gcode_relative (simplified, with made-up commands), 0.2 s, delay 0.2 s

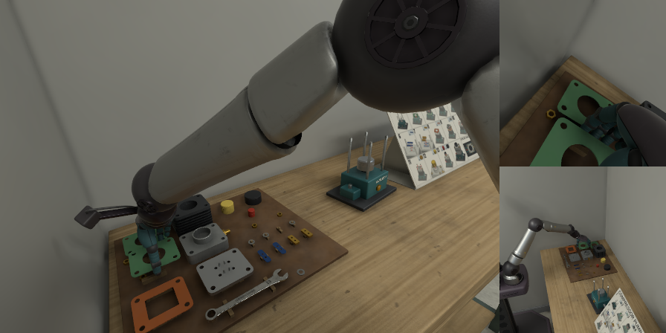R 656 295 48, 0 11 -99, 100 4 0, 80, tips 15 0 124, 21 95 125, 4 95 125, -13 95 121, -27 92 108. Base. Camera 177 278 417, 82 -41 -40, -48 -87 -9

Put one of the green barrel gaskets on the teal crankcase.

G91 G1 X-3.0 Y-46.6 Z13.8 A0.1 B0.0 C0.6 S65.6
M100 (thumb) -0.1 -2.0 -0.1
M100 (index) 0.0 0.9 -1.0
